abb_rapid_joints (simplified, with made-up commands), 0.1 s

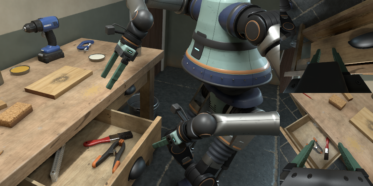R joints 102 -6 -100 76 -110 77 86, 536 92 281, 57 0 -82, 0 -100 0, 80. L joints -5 55 -17 109 84 -51 126, 385 218 65, 30 -64 -71, 91 42 1, 38. Torso joints 341. Camera 658 835 644, -27 -83 -49, -95 31 -1
T_ROB_R: MoveAbsJ [102.1,-5.8,-100.4,75.8,-110.2,77.4,85.8], v10, fine, tool0;
T_ROB_R: g_MoveTo 80.0;
T_ROB_L: MoveAbsJ [-4.7,55.2,-17.1,109.2,84.2,-51.3,125.8], v10, fine, tool0;
T_ROB_L: g_MoveTo 38.0;
Set_torso [340.7];

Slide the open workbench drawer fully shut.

T_ROB_L: MoveAbsJ [-3.4,53.4,-18.1,108.3,83.6,-51.2,126.2], v80, fine, tool0;
